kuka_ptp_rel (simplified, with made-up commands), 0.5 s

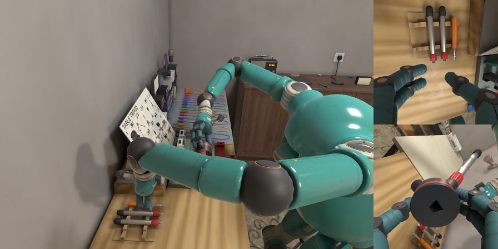R joints 110 74 -91 118 -17 23 133, 446 8 255, 1 92 -39, 49 34 80, 56, tips 0 -39 145, 12 35 146, -12 35 146. L joints 117 64 -96 78 -59 67 -63, 606 186 181, 5 -31 -95, -9 -95 31, 27, tips 0 22 146, 12 -21 146, -12 -21 147. Torso joints 415. Base. Camera 453 751 747, 6 -88 -47, -100 -8 1

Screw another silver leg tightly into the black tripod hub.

R: PTP_REL {A1 -0.13, A2 -0.11, A3 -0.02, A4 -0.03, A5 0.00, A6 -0.06, A7 -0.06}
R: GRIP(41.2)
L: PTP_REL {A1 -1.16, A2 -21.45, A3 -6.36, A4 -20.82, A5 -8.48, A6 3.90, A7 8.63}
L: GRIP(27.1)
